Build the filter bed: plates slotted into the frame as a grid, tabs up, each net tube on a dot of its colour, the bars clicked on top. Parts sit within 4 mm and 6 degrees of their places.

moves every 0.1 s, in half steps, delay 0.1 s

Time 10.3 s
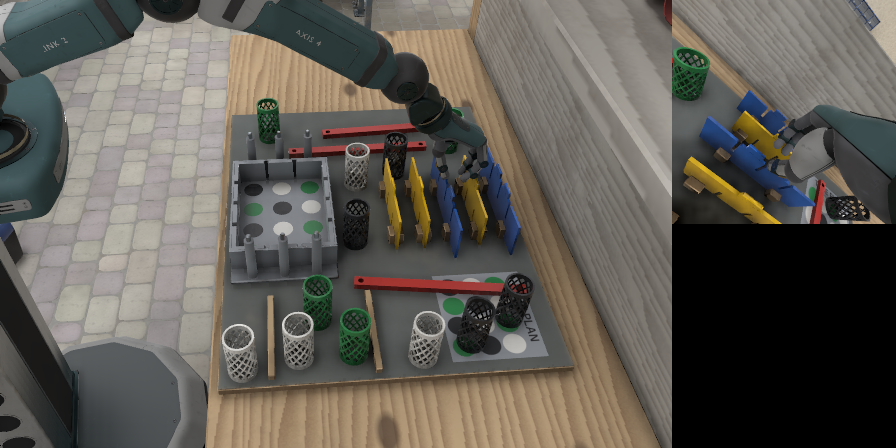C545 R558682463500600500600500510018t515531624i524563625m506563625e451591449

R497538501
R500532500
R500516500
R500506500
hold
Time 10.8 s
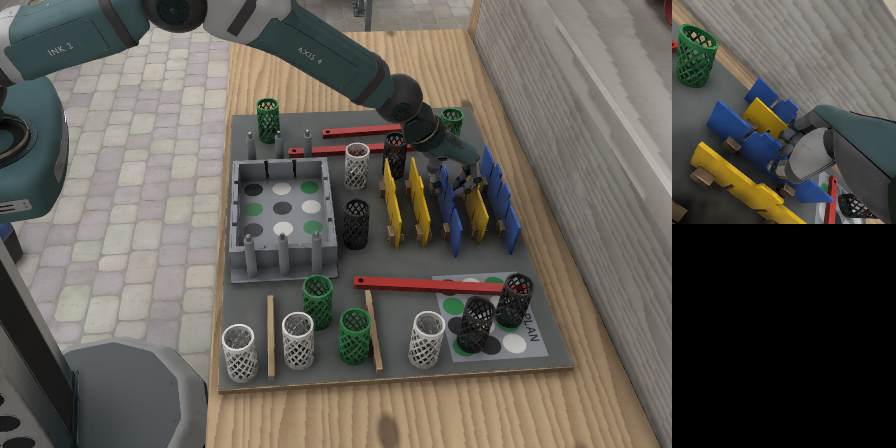C545 R557691463500600500600500510018t515530624i524563625m506564626e453594449

hold
Rt500506500i500495500m500495500
hold
Rt500506500i500495500m500494500
Rt500505500i500495500m500494500
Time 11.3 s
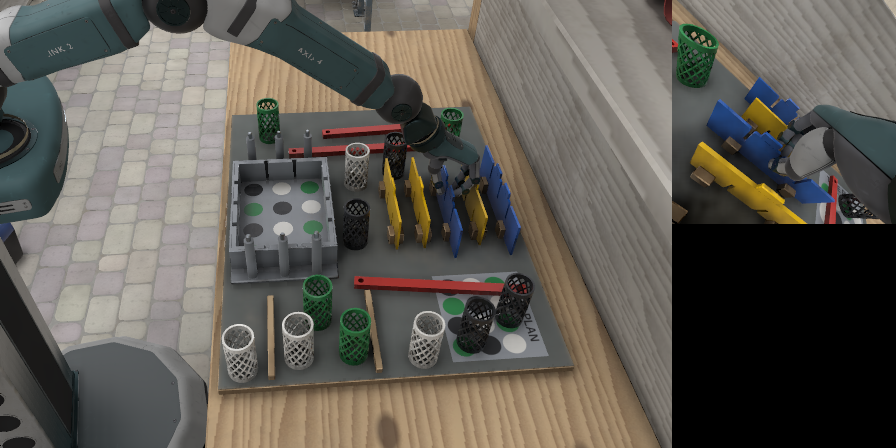C545 R557691463500600500600500510010t515535625i524559625m506559626e453595449

Rt500505500i500495500m500494500
Rt500505500i500495500m500494500
R500496500i500494500m500495500
R500476500t500505498i500498499m500498498
R500452500t501511496i499496498m500496497
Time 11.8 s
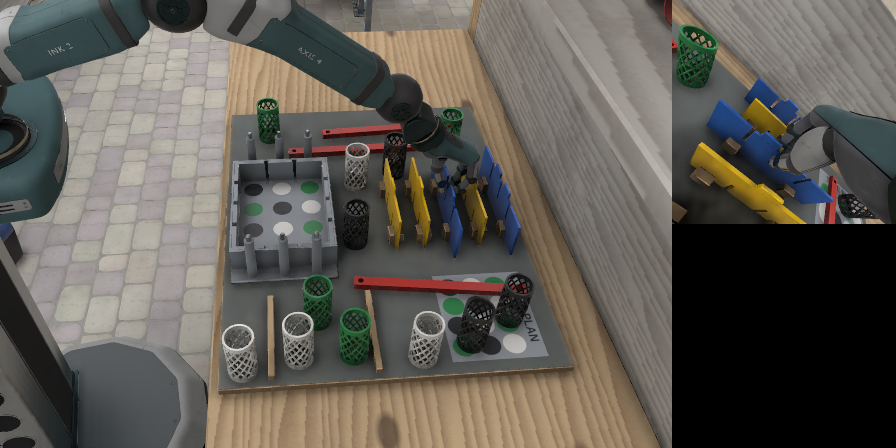C545 R557690463500600500600500510001t515538625i524554626m506553627e452594449

R498424499t502517493i498495497m500494495
R498404499i498494497m499493496
R487398498t501516494i498492497m499492496
R470408498i498491497
R437440495
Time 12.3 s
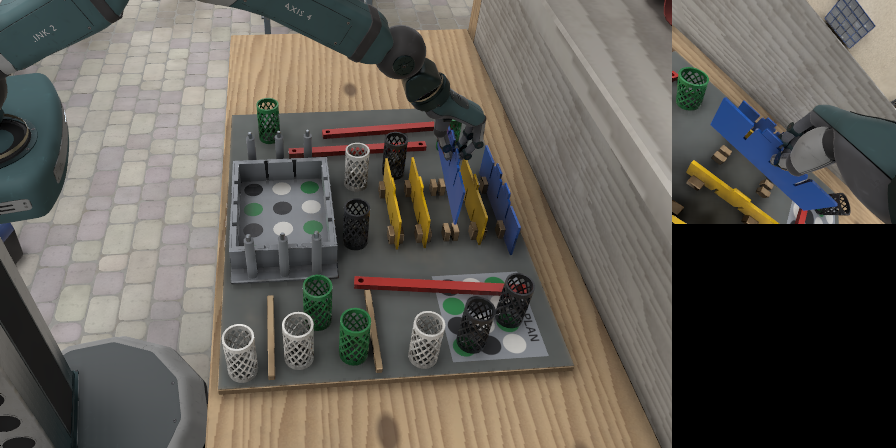C545 R555668462500600500600500510000t515541624i524555626m506553625e447583448

R408472491
R395492491499498502500
R393498490
R393502490
R393502490500498500500
